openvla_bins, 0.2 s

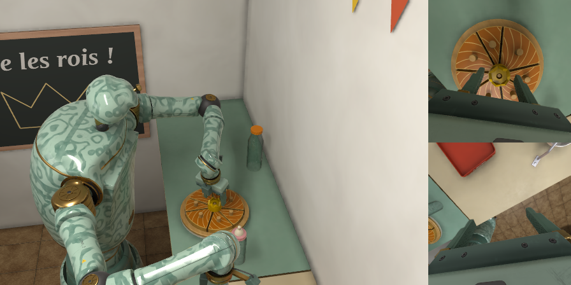R 11 406 1176, -1 79 61, -15 61 -78, 110. L 3 205 1712, 11 67 74, 83 35 -44, 64. Base. Camera 1293, 1 -79 -61

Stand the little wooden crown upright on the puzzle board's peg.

128 128 128 128 128 128 255 128 100 121 128 128 128 242 128 128 128
